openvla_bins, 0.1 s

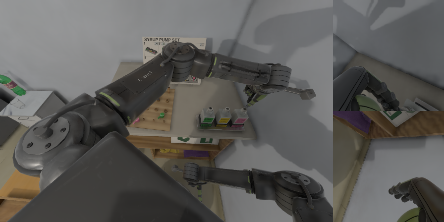R 194 396 618, 23 95 23, 59 -32 74, 96, tips 15 -12 123, 21 106 124, 4 106 125, -13 107 122, -28 104 102. L 390 -39 566, 1 61 79, -53 67 -51, 0, tips 15 -38 125, 24 -52 126, 6 -55 125, -10 -40 62, -22 -40 56. Base. Head 37 53. Camera 1419, 0 -60 -80

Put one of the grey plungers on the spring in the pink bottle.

128 128 128 128 128 128 255 128 128 128 128 128 128 128 128 128 128 128 128 128 128 128 128 129 129 130 131 126 0 128 128 128 128 128 128 128 128 128 128 128 128 128 128 128 128 128 128 128 128
